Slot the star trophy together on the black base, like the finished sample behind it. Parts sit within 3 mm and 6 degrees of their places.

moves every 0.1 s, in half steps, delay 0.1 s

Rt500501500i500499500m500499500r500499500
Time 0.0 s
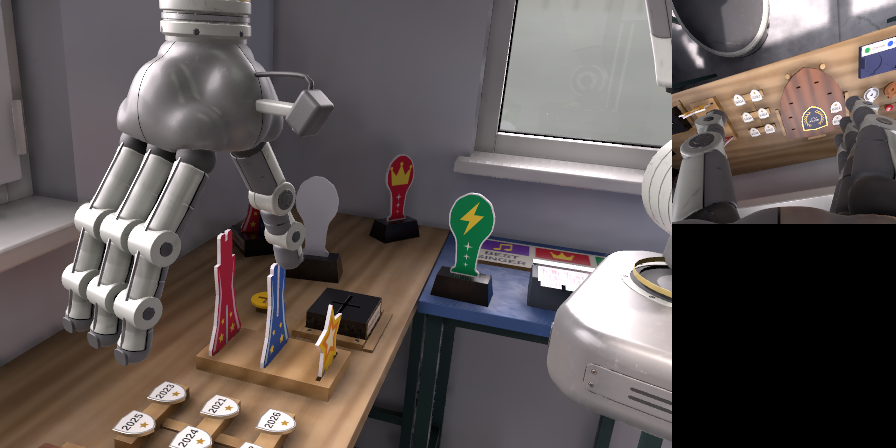C518 R474547356500600500438500421152t500408676i530590678m500590678r470590678e560445392

R500500509t500509500i500491500m500491500r500491500
R503500521500502500500t500512500i500488500m500488500r500488500
R505502543500510500500t500511499i500489499m500489499r500489499
R508502564499520502500t500508499i500490499m500490499r500490499
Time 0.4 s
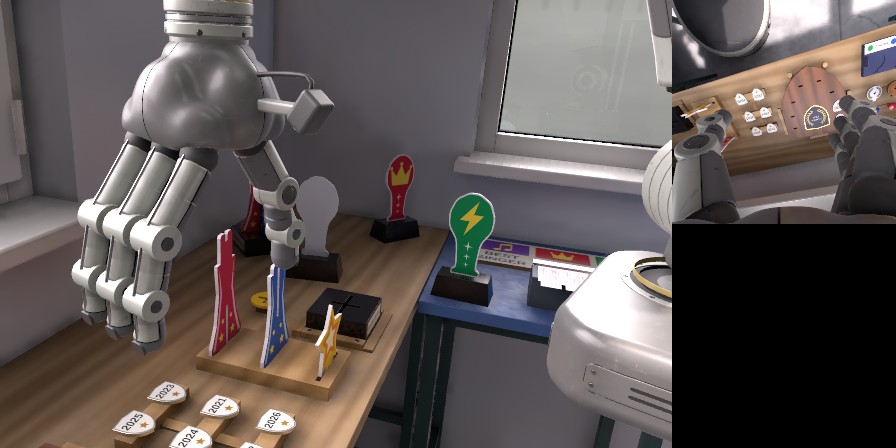C518 R475548361500600500436500423136t500419676i530578678m500578678r470578678e562444393

R508502576499528502500t500507500i500489500m500489500r500489500
R508502581499534502500t500506500i500488500m500488500r500488500
R509504583499540502500t500507500i500488500m500488500r500488500
R509504583501542503500t500507499i500488500m500488500r500488500
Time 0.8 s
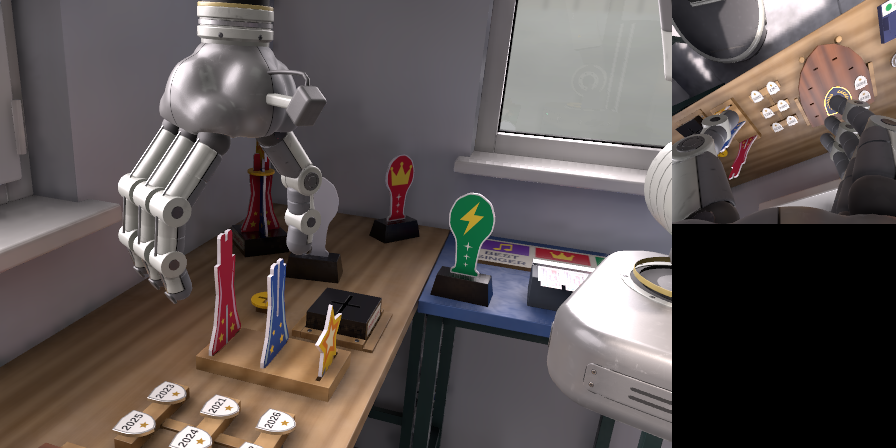C518 R476548379498600499418498443114t500427676i530564678m500564678r470564678e568442395

R509504583501542503500t500508499i500488500m500488500r500488500
R507502582499542502500t500509499i500488500m500488500r500488500
R509502583499544502500t500510500i500488500m500488500r500488500
R509504583501544503500t500511500i500488500m500488500r500488500
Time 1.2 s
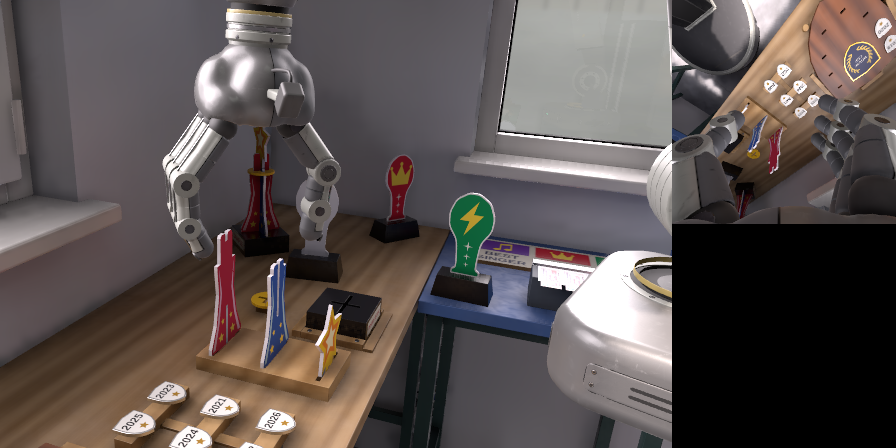C518 R478549398496600500404496473090t500436676i530550678m500550678r470550678e571441397

R509504583500542504500t500511500i500488500m500488500r500488500
R507502582500542504500t500511500i500488500m500488500r500488500
R507504582501542503500t500510500i500488500m500488500r500488500
R507510582499542502500t500512500i500488500m500488500r500488500
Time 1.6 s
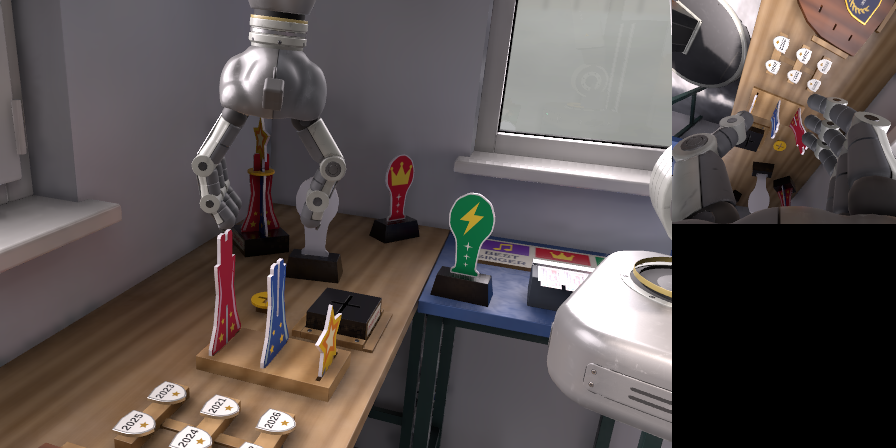C518 R480550417494600501400494506064t500448676i530535678m500535678r470535678e573441400

R507516578499538502500t500512500i500488500m500488500r500488500
R508520576501532503500t500512500i500494500m500494500r500494500
R507522562501522503500t500512500i500495500m500495500r500495500
R505520543500512500500t500512500i500496500m500496500r500496500
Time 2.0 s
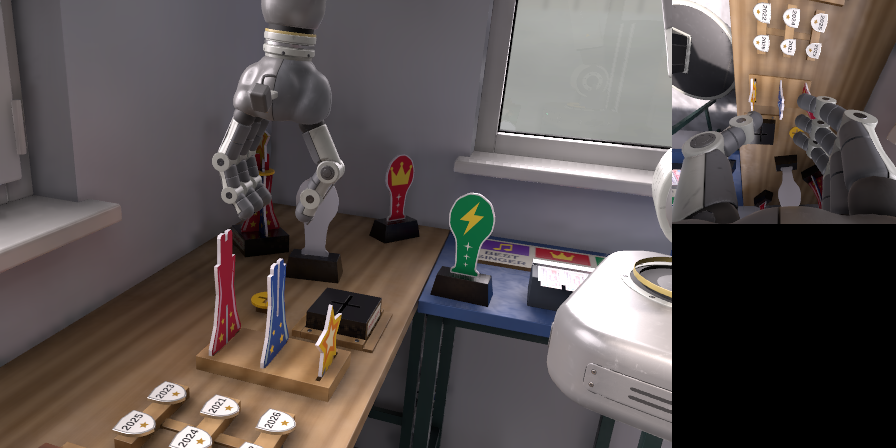C518 R481554432493600502405492529042t500460676i530525678m500525678r470525678e571442403

R502514526500506500500t500512500
R502508514502502501500t500508500i500499500m500499500r500499500
Rt500506498i500495499m500495499r500495499
R499500502t500503500i500499500m500499500r500499500
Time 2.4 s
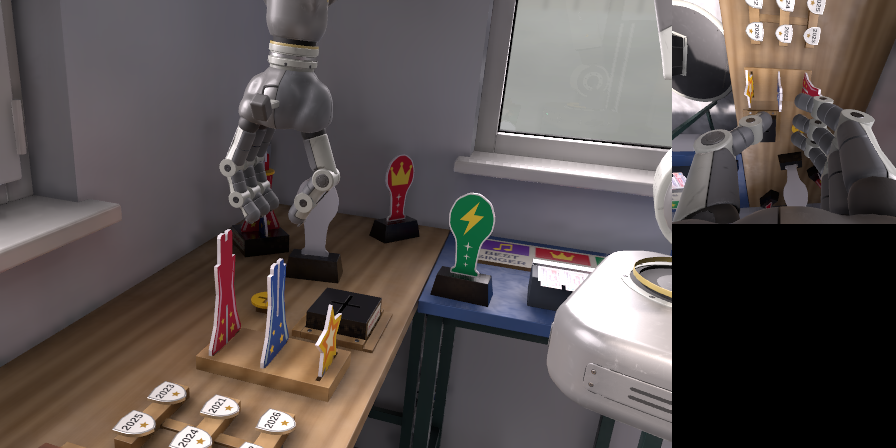C518 R481556437492600502406492533026t500472676i530522678m500522678r470522678e569442405

Rt500505498i500497499m500497499r500497499
R500500500t500512496i500495498m500495498r500495498
Rt500500501i500501500m500501500r500501500
Rt500503500i500499500m500499500r500499500
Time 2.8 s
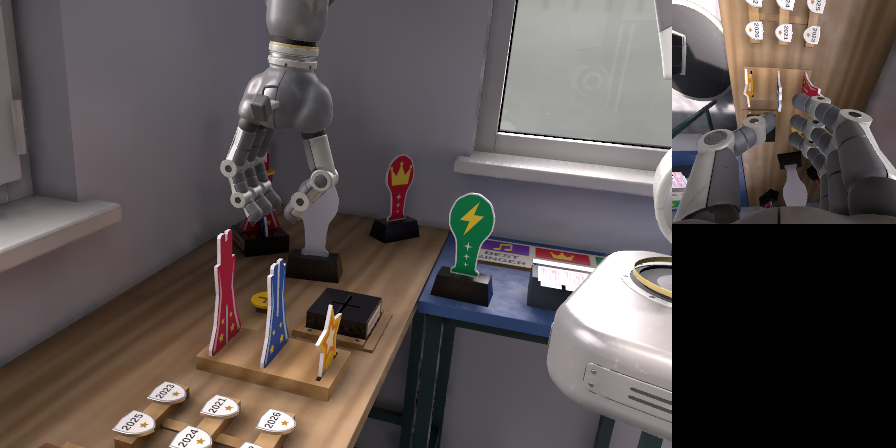C518 R481556437492600503406492533016t500479674i530518677m500518677r470518677e569442405

Rt500496502i500504501m500504501r500504501
Ri500503501m500503501r500503501
Rt500498501
R500508500t500499501
R502520501
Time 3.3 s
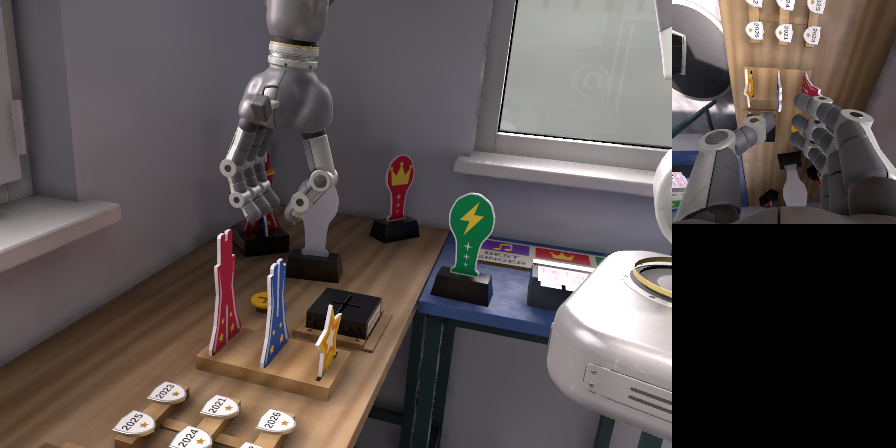C518 R481557437492600503406492533022t500476675i530521678m500521678r470521678e569443405

R502538501
R499556502i500499500m500499500r500499500
R500564500t500505500i500495500m500495500r500495500
R500562500
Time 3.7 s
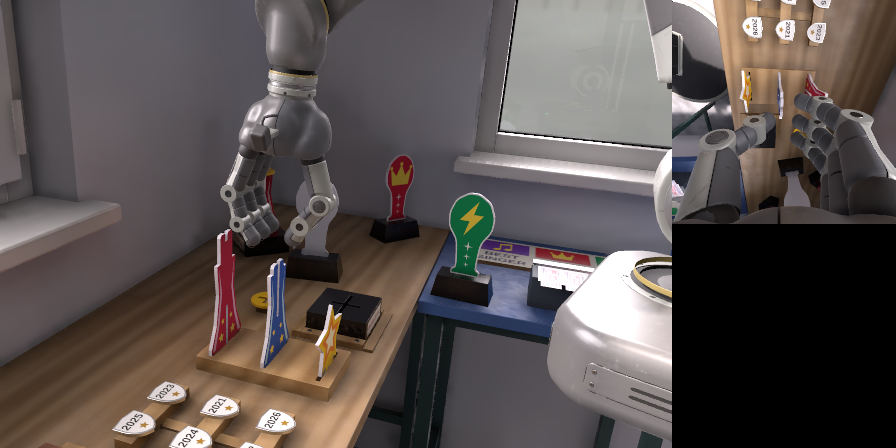C518 R481568437493600502406492533020t500477676i530520678m500520678r470520678e564445408

R502556501t500505500i500495500m500495500r500495500
R500550500t500505500i500495500m500495500r500495500
R500536500t500505500i500495500m500495500r500495500
R501522498t500505500i500495500m500495500r500495500
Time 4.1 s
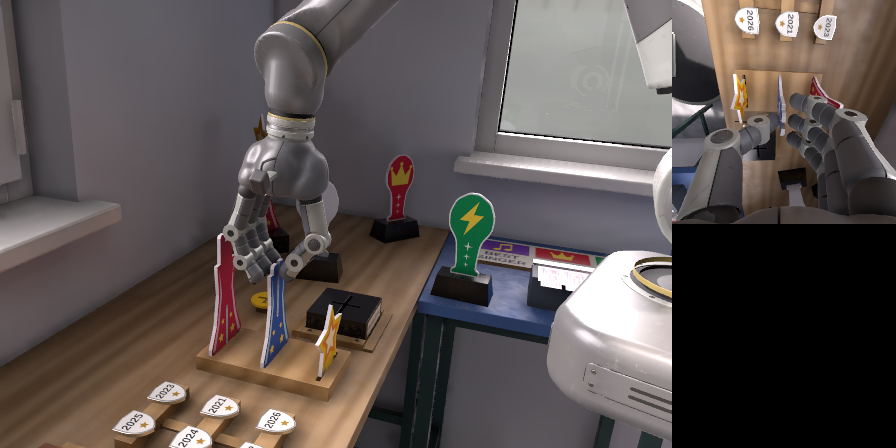C518 R481579437493600502406492533007t500483676i530514678m500514678r470514678e558447410

R500508500t500505500i500495500m500495500r500495500
R500502500t500505500i500495500m500495500r500495500
Rt500501500i500499500m500499500r500499500
Rt500510495i500496497m500495497r500495497
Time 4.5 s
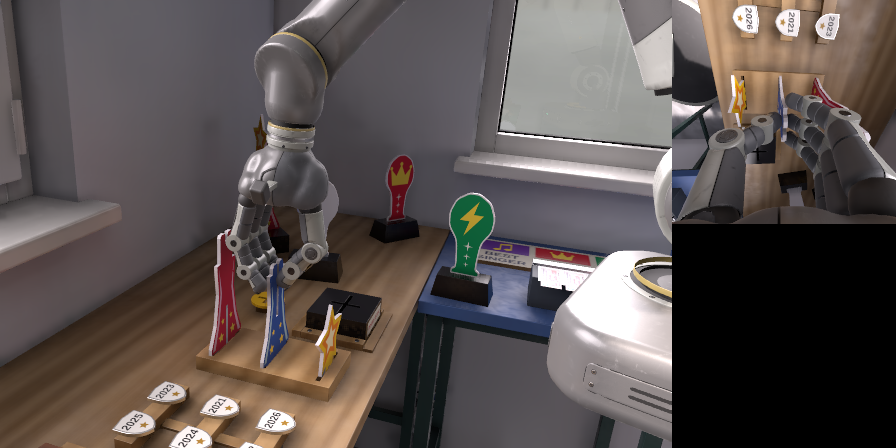C518 R481581437492600503406492533001t500486676i530510679m500511679r470510679e558448410

Rt500519490i500491495m500490495r500491495
Rt500525486i500488494m500486493r500488494
Rt500523487
Rt500523488i500488495r500488495
Rm500486494
R500492500
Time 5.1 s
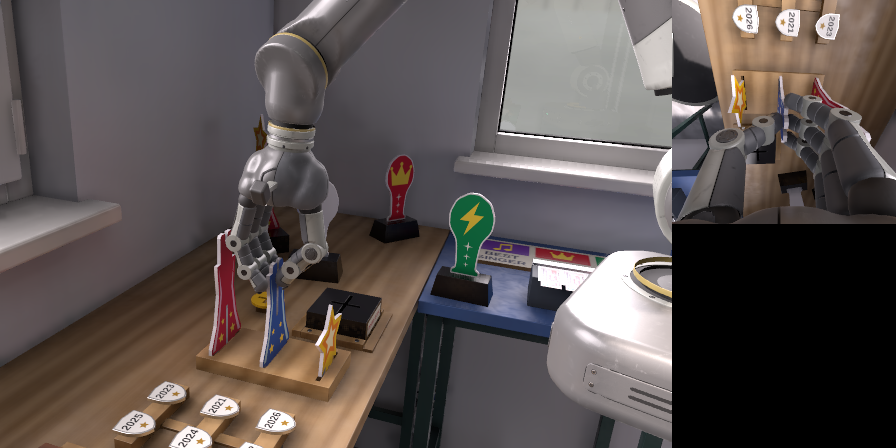C518 R481581437492600503406492532000t500488675i530509677m500510677r470509677e558448411

R502480501
R502464501t500518492i500491497m500489496r500491497
R502448501t500516493i500493497m500490496r500493497
R509446509
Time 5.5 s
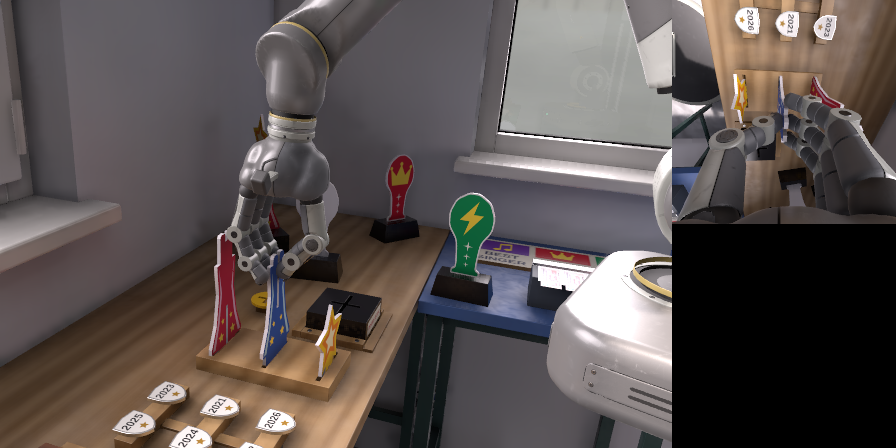C518 R481575437492600503406492532000t500488675i530509677m500510678r470509677e562445409

R519458521i500492497
R530472538t500517492r500492497
R543486556t500516492
R553492567
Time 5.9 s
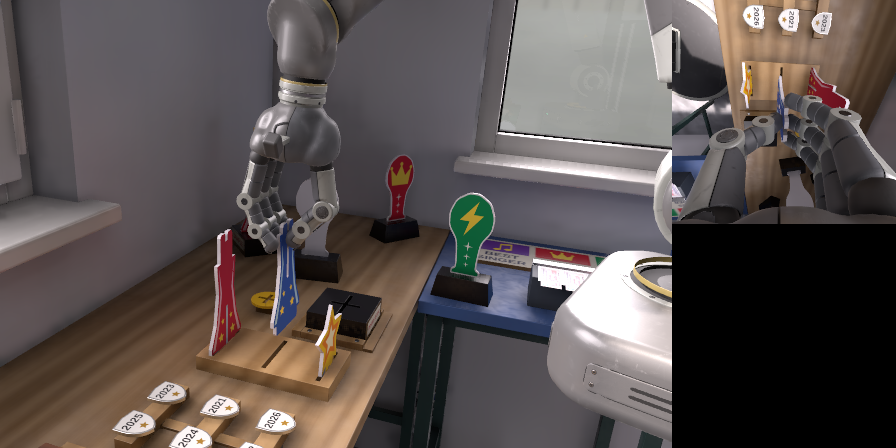C518 R486566443492600503406492532000t500488675i530509677m500510678r470509677e568443408

R560492576500498500500
R562494577
R561496574t500517491i500491496m500489495
R552502565501498498500t500516493i500492497m500490496
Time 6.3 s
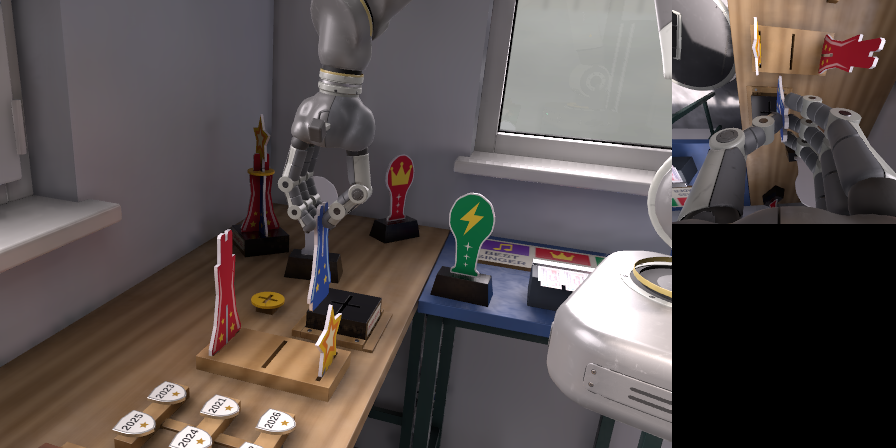C518 R500565460492600502406491532000t500488675i530509677m500510678r470509677e573442411

R540508550
R525516531t500517491i500491496m500489495
R512522515t500516492i500492497m500490496
R504520505
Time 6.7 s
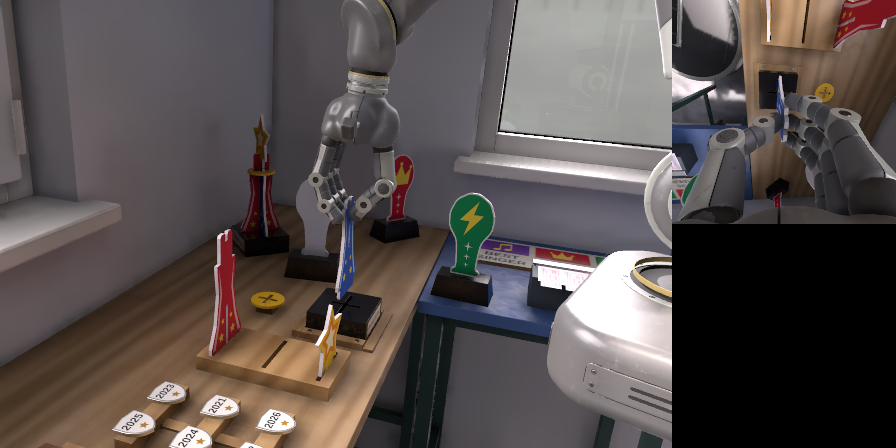C518 R507567470492600502405492531000t500488675i530509677m500510678r470509677e573443414

R500514500
hold
hold
hold
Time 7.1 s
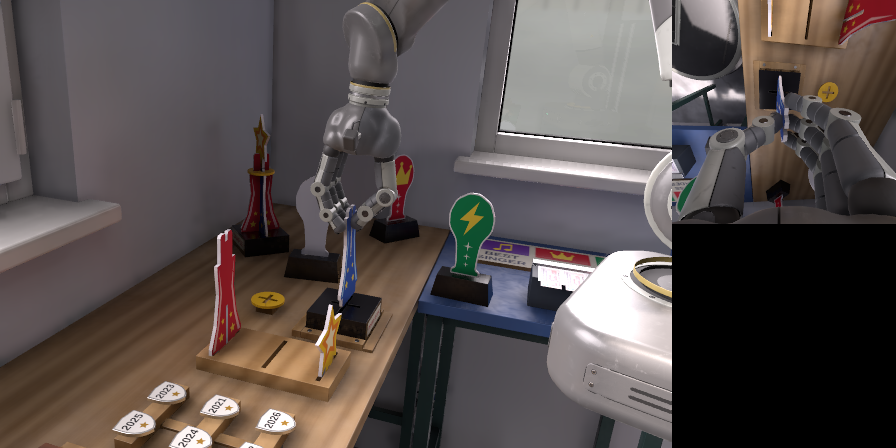C518 R507570470492600503405492531000t500488675i530509678m500510678r470509677e572443414

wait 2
R500502500
R499504502
R497506501500498500500
R497508501
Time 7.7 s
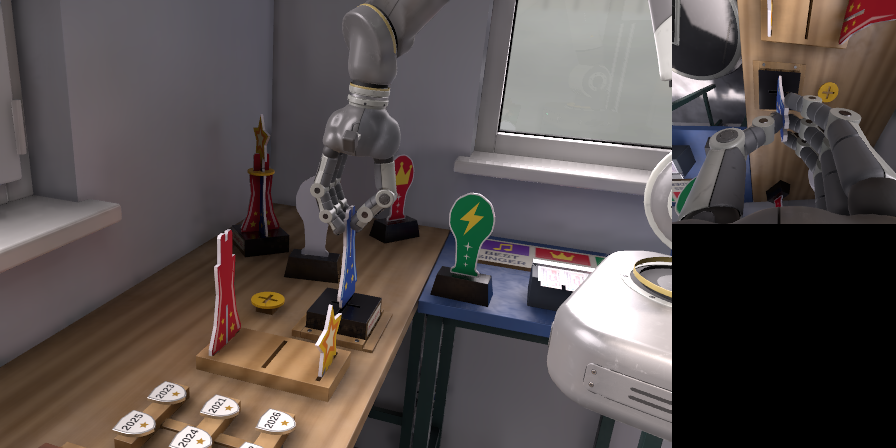C518 R507571470492600503405492530000t500488675i530509678m500510678r470509677e572444415

R498508499
R500508500
R500510500
R502510501501500503500
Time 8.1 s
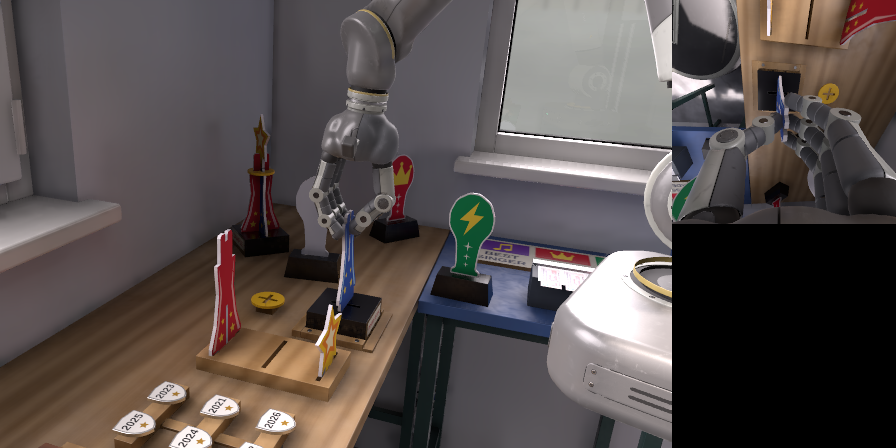C518 R507573470492600503405492530000t500488675i530509678m500510678r470509677e571444416

R503510499
R503508499501500503500
R503508499
R503508499
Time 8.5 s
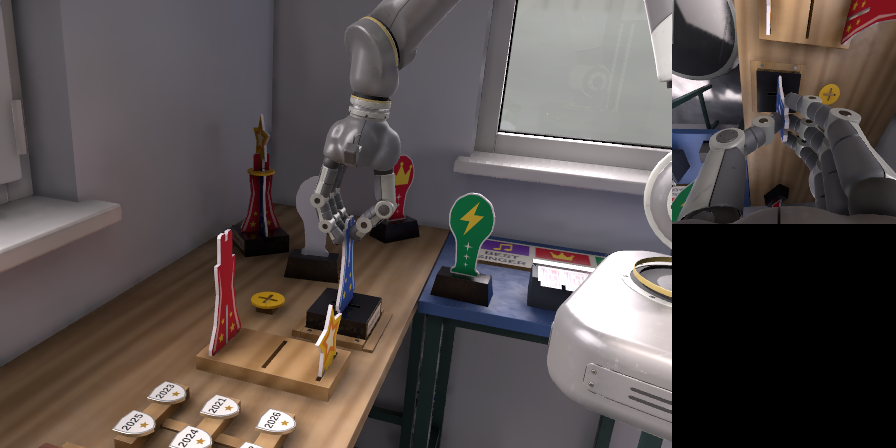C518 R507575470491600503405490530000t500488675i530509678m500510678r470509677e571444416

R503508499501500503500
R503508499
hold
R500502500
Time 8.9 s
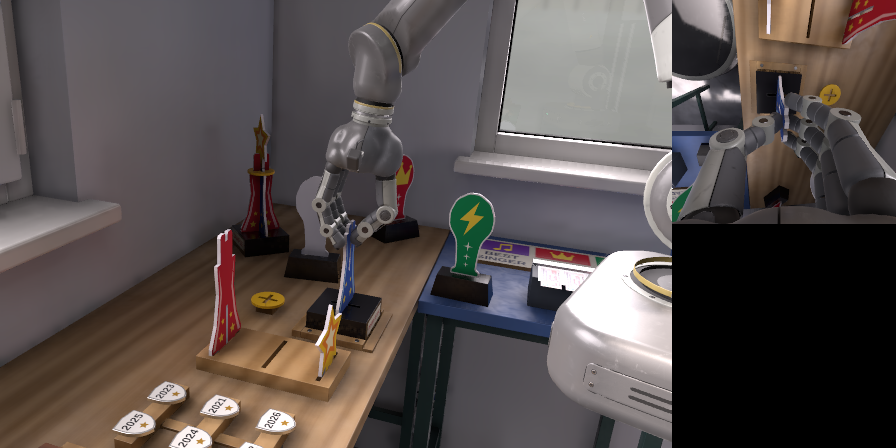C518 R508577470489599504405489530000t500488675i530509678m500510678r470509677e571444416

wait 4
Rt500511495i500494498m500492497r500495498
Rt500503498i500498499m500498499r500498499
Rt500499500i500501500m500501500r500501500
Rt500498500i500502500m500502500r500502500
R500500500t500497500i500504500m500504500r500504500
Rt500496500i500505500m500505500r500505500
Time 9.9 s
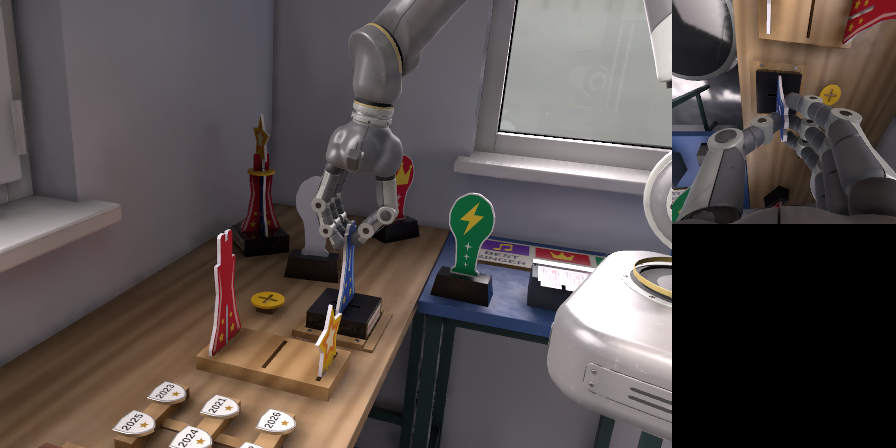C518 R508577470489599504405489530003t500486675i530511678m500512678r470511678e571444416

Rt500490500i500510500m500509500r500510500
R500498500t500492500
R500486500
R500472500
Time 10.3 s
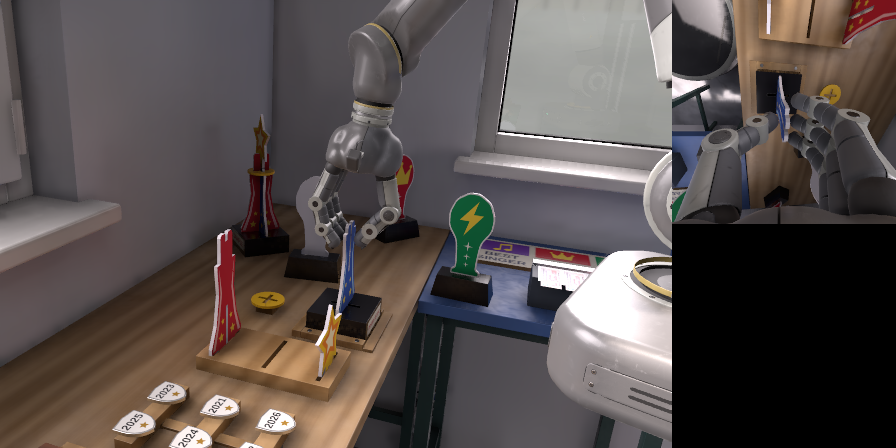C518 R508576470489599503405489530019t500478675i530520678m500520678r470520678e571444416

R500452500
R498434499
R489438495
R478454486
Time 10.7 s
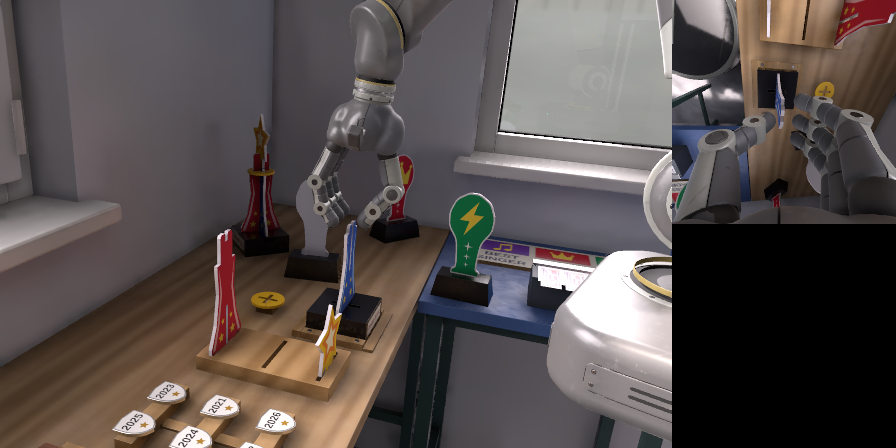C518 R508566470489599504405489530022t500476675i530521678m500522678r470521678e575442412

R456472476
R438488464
R420496455501502503500
R409498449
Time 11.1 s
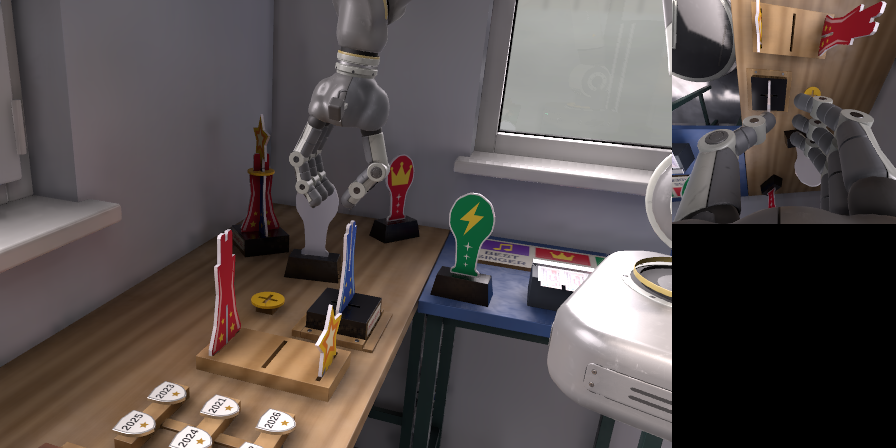C518 R496559463489599504405489530022t500476675i530521678m500522678r470521678e573442410

R408498447500502504500
R407498446502502505500
R413498451502502505500
R422498456502502505500
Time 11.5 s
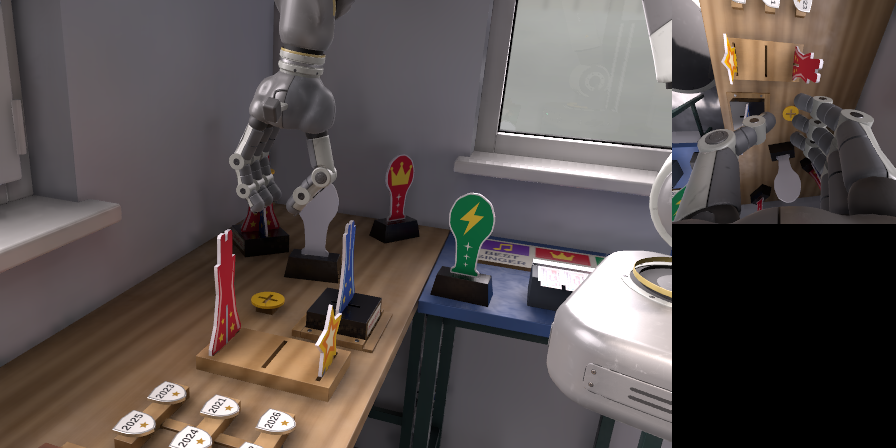C518 R476559451487599505406486532022t500476675i530521678m500522678r470521678e563445410

R441500466500502504500
R461500476
R478498486
R488498494
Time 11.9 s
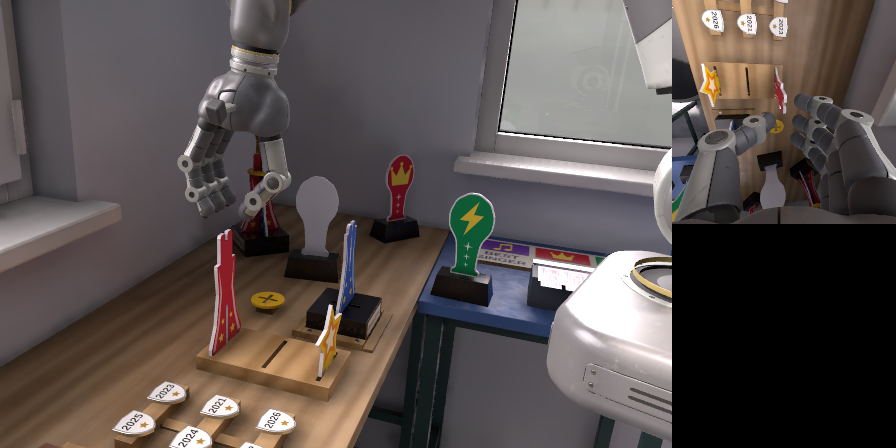C518 R464559444485599505407484533022t500476675i530521678m500522678r470521678e558447410

hold
R500500500
hold
hold
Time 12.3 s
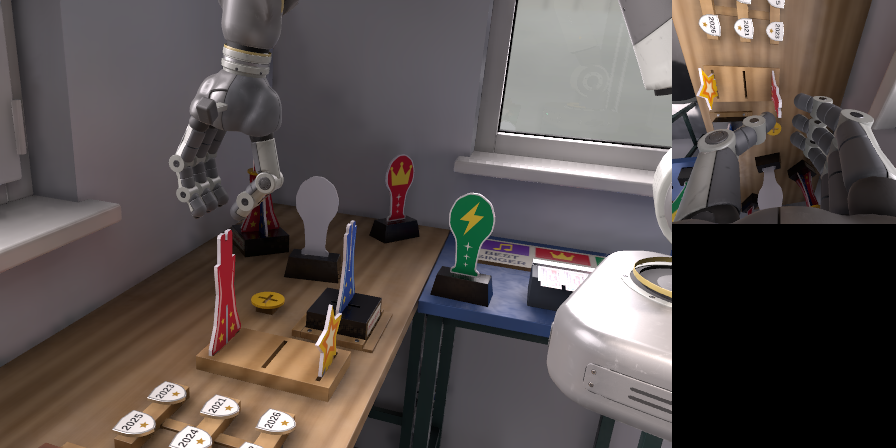C518 R463558444485599505407484533022t500476675i530521678m500522678r470521678e558448410

hold
hold
R500508500t500504500i500495500m500495500r500496500
R500520500
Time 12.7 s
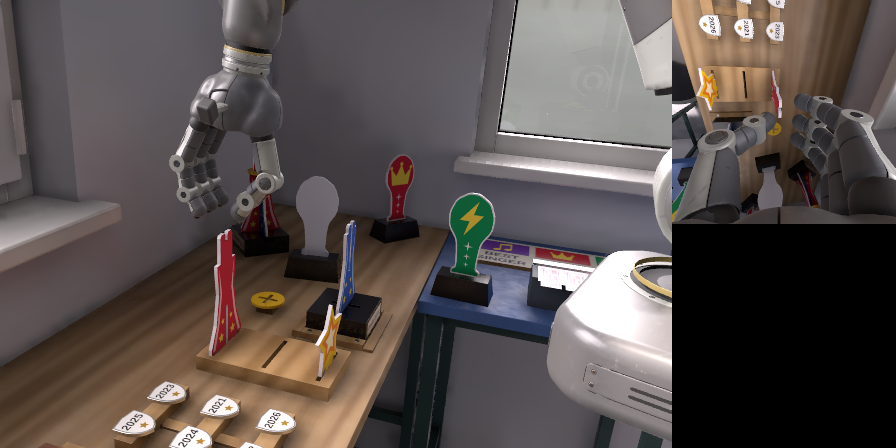C518 R463559444484599505407483533022t500476675i530521678m500522678r470521678e557448410

R500534500m500495500r500496500
R499542502t500504500i500495500m500495500r500496500
R500542500i500495500m500495500r500496500
R500536500t500504500i500495500m500495500r500496500
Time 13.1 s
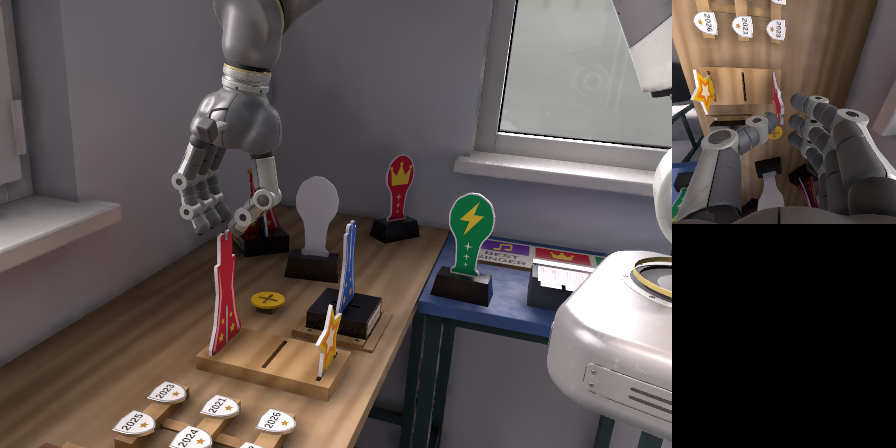C518 R463566444485599505407484533011t500481675i530515678m500515678r470516678e554450412

R500522500t500504501i500495500m500495500r500496500
R500510500i500495500m500495500r500496500
R502504501t500504500i500495500m500495500r500496500
Rt500499500m500499500r500496500
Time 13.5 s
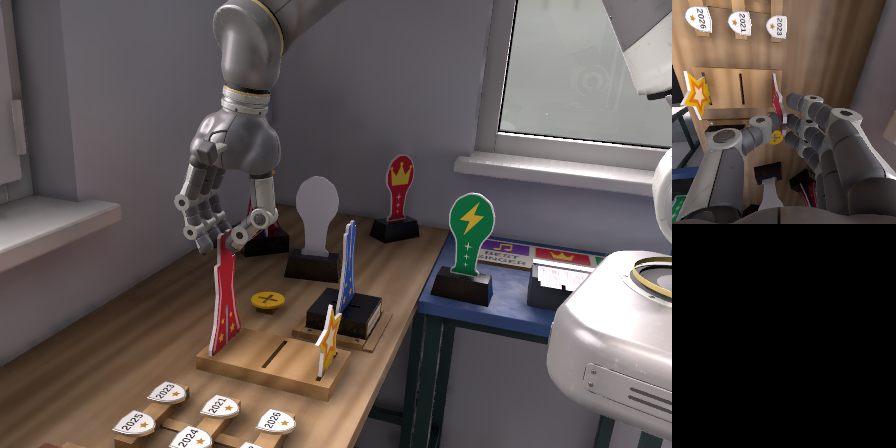C518 R463571444484599505407484533002t500484676i530509678m500510679r470511678e553450413

Rt500501499i500500499m500498499r500501500
Rt500505498i500499499m500496498r500500499
Rt500508497i500498499m500495498r500499499
Rt500509497i500497499m500494498r500497499
hold
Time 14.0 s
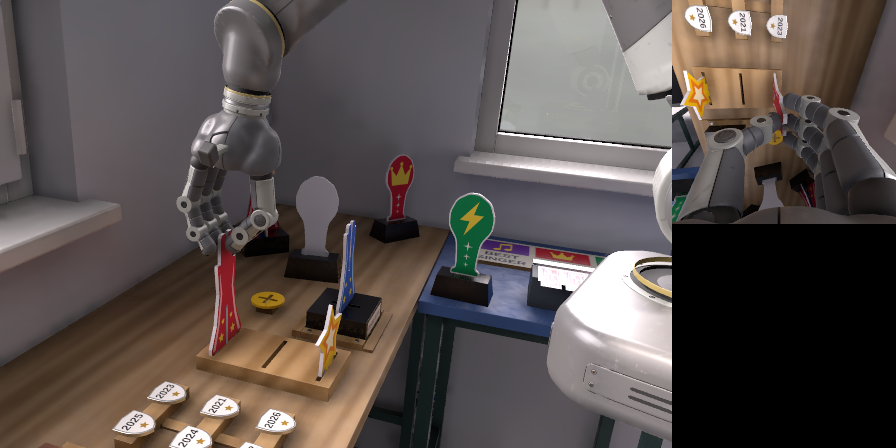C518 R463571444484599505407484533001t500486675i530506677m500510679r470509677e553450413

Rm500493497
Rm500492497
Ri500499500r500499500
R500498500m500491497
R500486500
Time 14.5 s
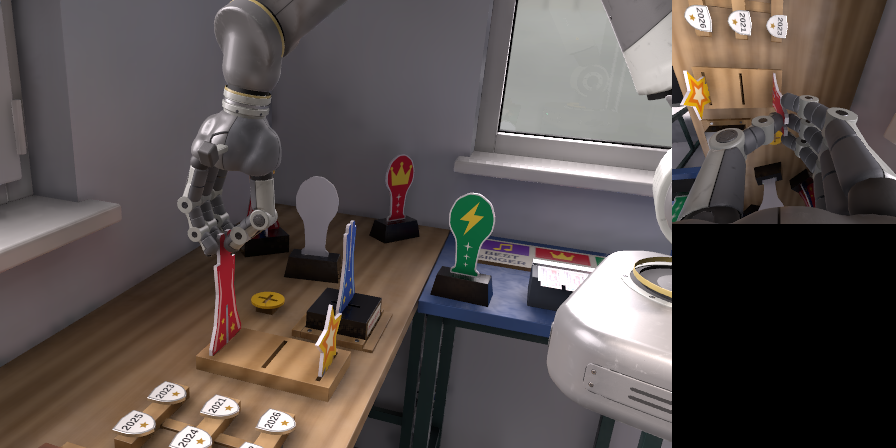C518 R463571444484599505407484533000t500487675i530504676m500511679r470507677e553450413

R500468500
R504446502
R509428505
R522422514500494500500
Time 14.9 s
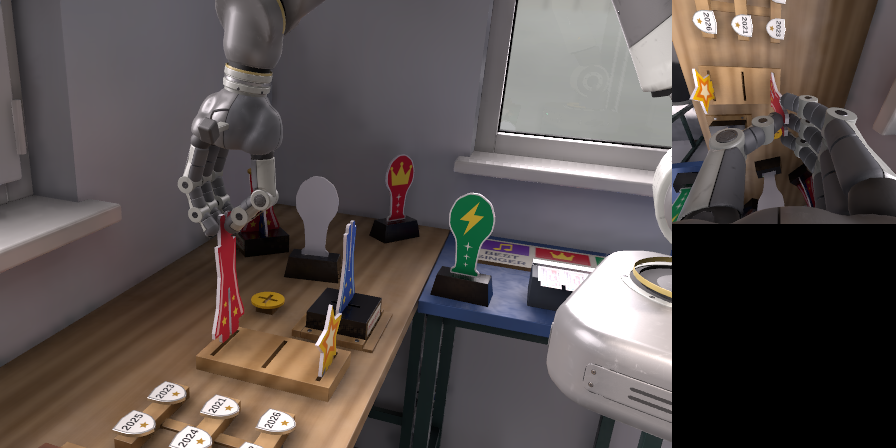C518 R464560444484599505407483533000t500487675i530504676m500511679r470507677e558447411

R537426521500486500500
R545432527500468500500
R548438529500450500500
R550444530498440499500
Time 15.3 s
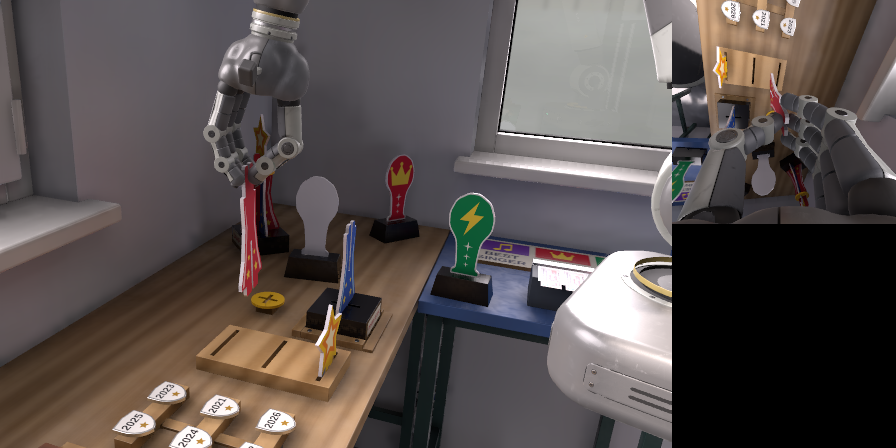C518 R473544450482598502402482509000t500487675i530504676m500511679r470507677e569443409

R550446530498436499500m500490496
R545446530500434500500
R546446528501436498500
R547446531499436497500
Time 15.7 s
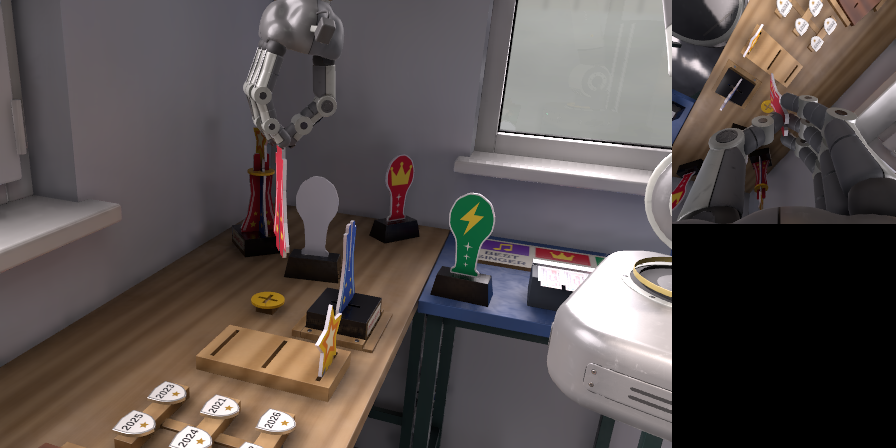C518 R484532456484598494409482461000t500487675i530504676m500511679r470507677e576441409

R547448531498436499500
R547450531498436499500
R548456529501438498500
R547474531501444498500
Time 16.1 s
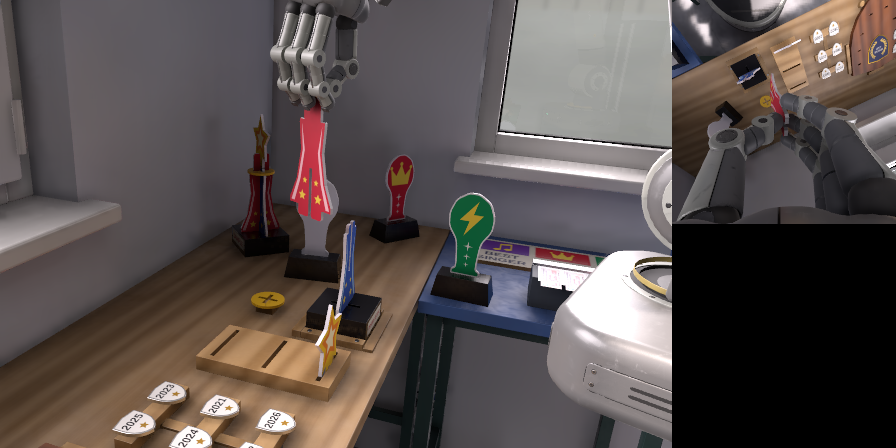C518 R494521462488598487438482423000t500487675i530504676m500511679r470507677e579441410

R549488532498450499500
R551502533498460499500
R551512528501472498500
R536522518501484498500
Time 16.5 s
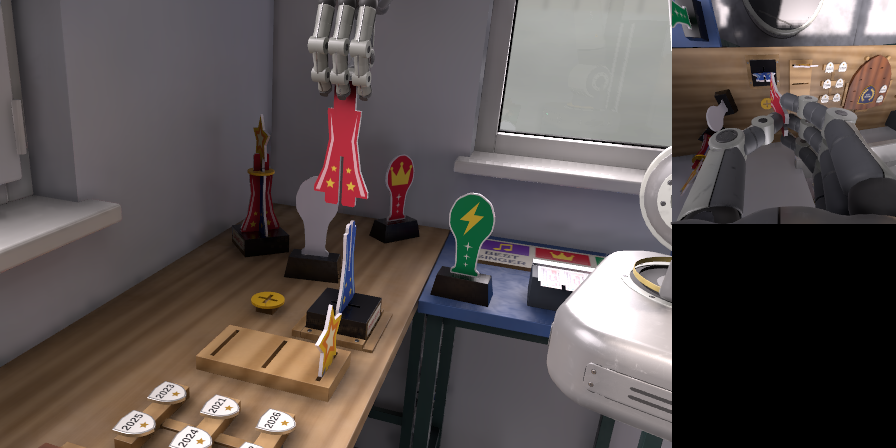C518 R506520469493598483465482408000t500487675i530504676m500511679r470507677e580441412

R518526509
R504522505500498500500
R500512500
R500504500
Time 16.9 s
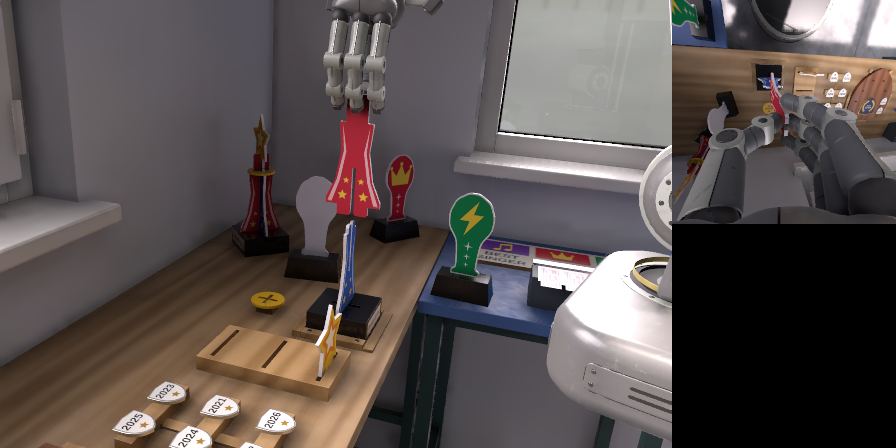C518 R508525471494598483468482407000t500487675i530504676m500511679r470507677e580441412

hold
hold
hold
hold
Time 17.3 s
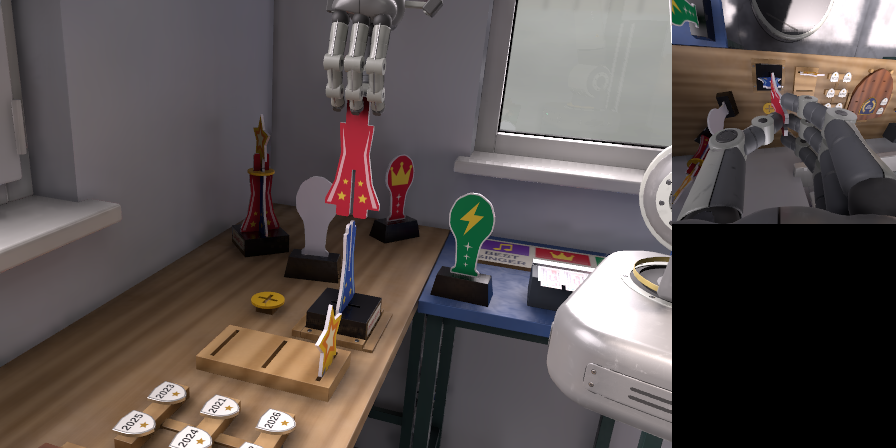C518 R508525471494598483468482407000t500487675i530504676m500511679r470507677e580441412

Rt500505498m500489495
hold
hold
R499504497
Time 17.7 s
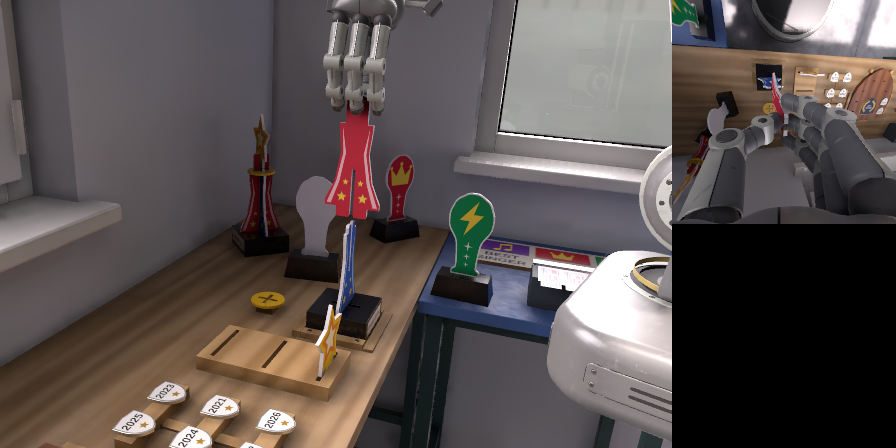C518 R508525471494598483468482407000t500487675i530504676m500510679r470507677e580441412

R498508495
R499512497
R500516500
R500518500
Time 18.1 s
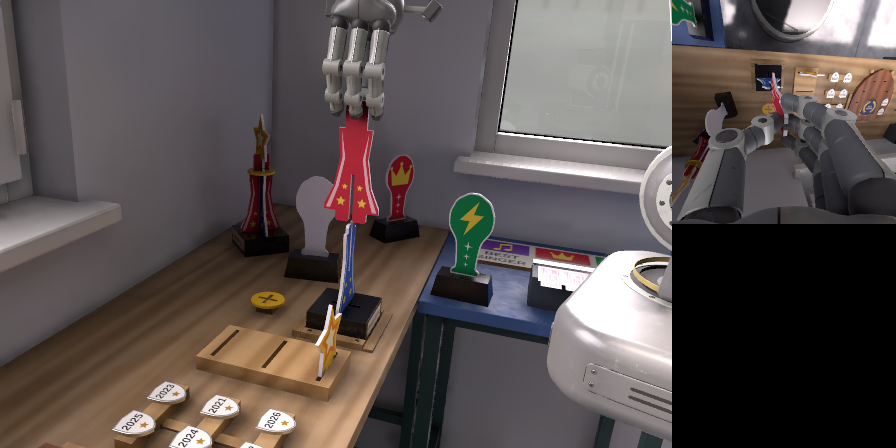C518 R508528470494598483468482407000t500487675i530504676m500510679r470507677e580441412

R500518500
R501526503
R501536503497500501500
R501542503
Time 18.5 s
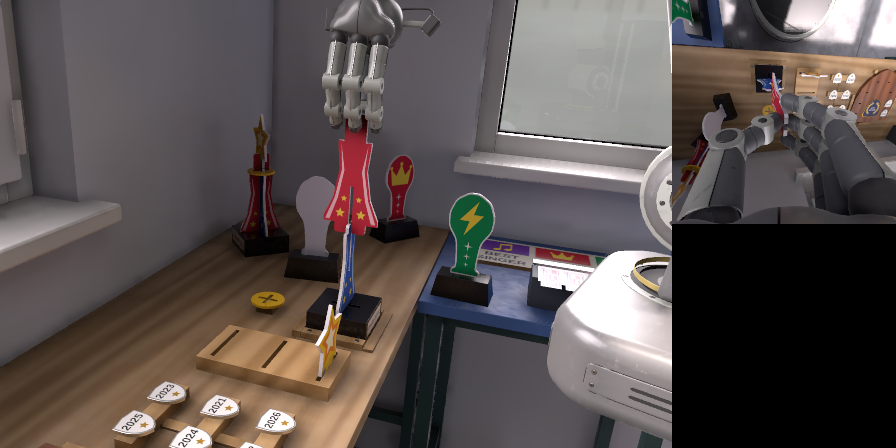C518 R508534470494598482468481407000t500487675i530504676m500510679r470507677e579442414

R503542504499502502500
R501538503
R501534503
R499522502
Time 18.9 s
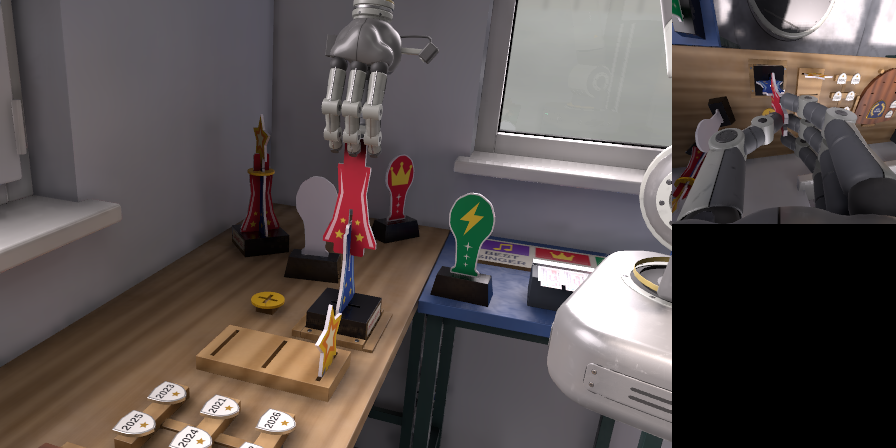C518 R508543471493598482467480408000t500487675i530504676m500510679r470507677e578443416

R500512500
hold
hold
hold
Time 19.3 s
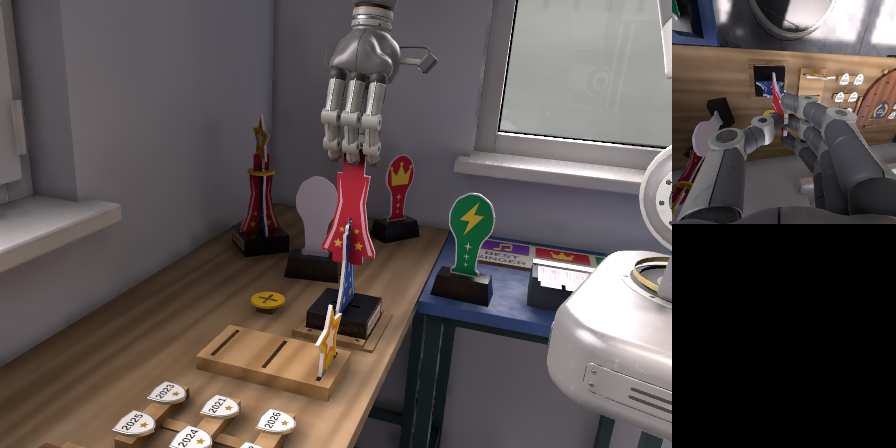C518 R508544471493598482467481408000t500487675i530504676m500510679r470507677e578443417

hold
hold
R500502500
R502506501
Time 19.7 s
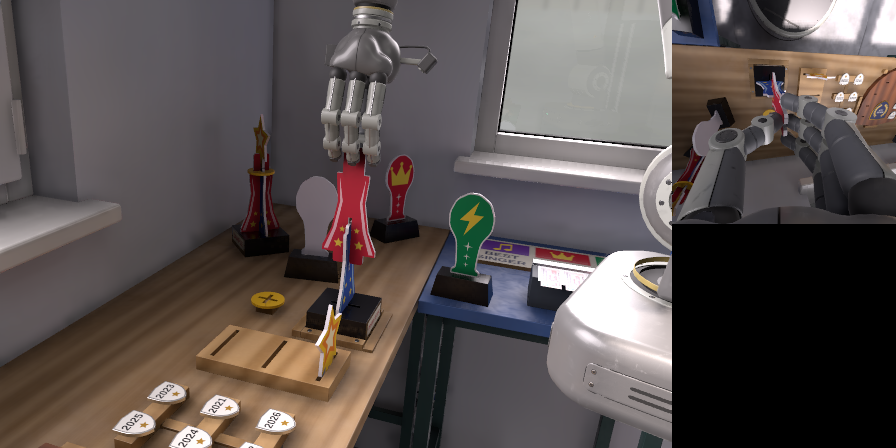C518 R508544471493598482467481408000t500487675i530504676m500510679r470507677e578443417

R502508501
R499508502
R499510502
R500510500
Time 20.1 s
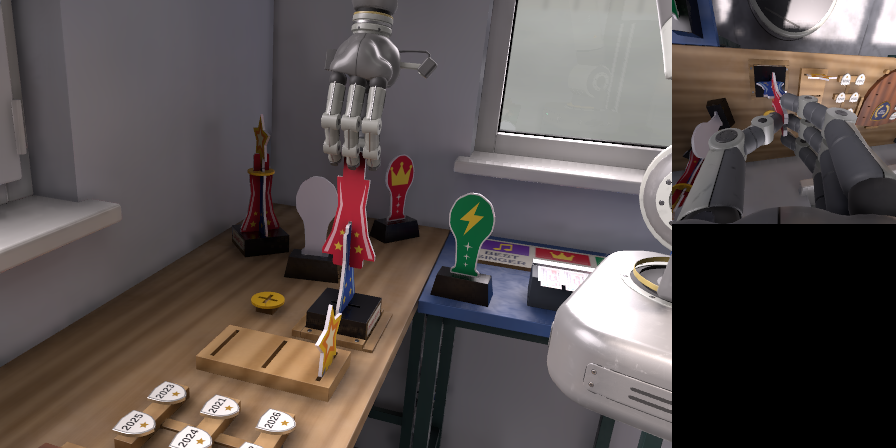C518 R508546471493598482467481408000t500487675i530504676m500510679r470507677e577443417

R501508498
R500508500
R500508500
hold
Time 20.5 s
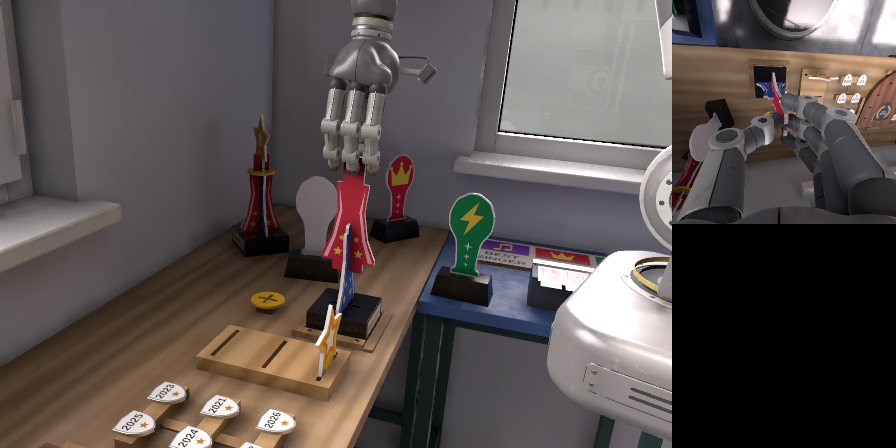C518 R508548471493598482467481408000t500487675i530504676m500510679r470507677e577443418

hold
hold
R500512500
R500526500
R499536497503500499500
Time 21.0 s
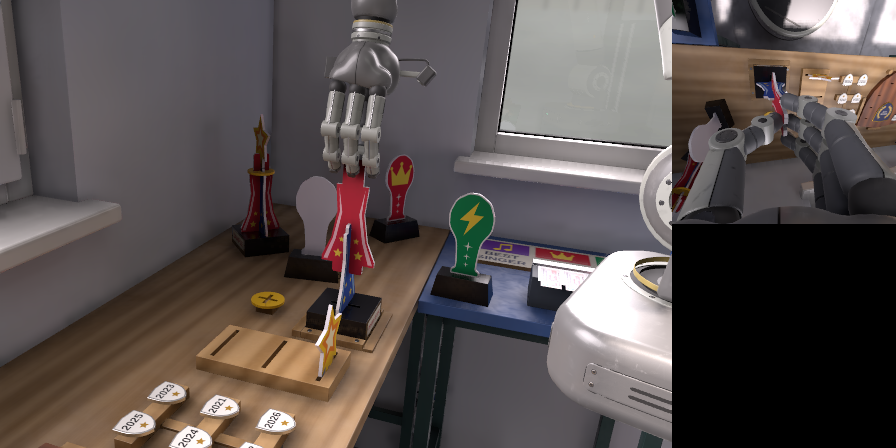C518 R508550471493598482467481408000t500487675i530504676m500510679r470507677e576444419

R499538497
R499538497503500499500
R500534500503500499500
R500524500
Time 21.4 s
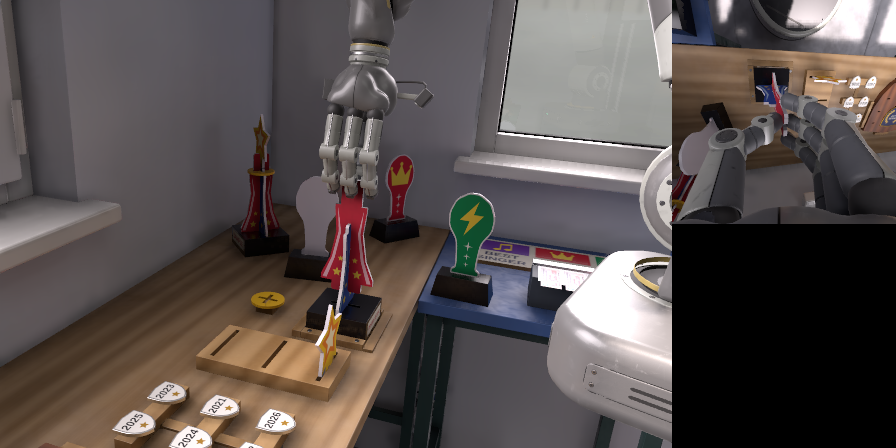C518 R508558471494598484467482407000t500487675i530504676m500510679r470507677e575444420

R500512500
hold
R500500500
hold
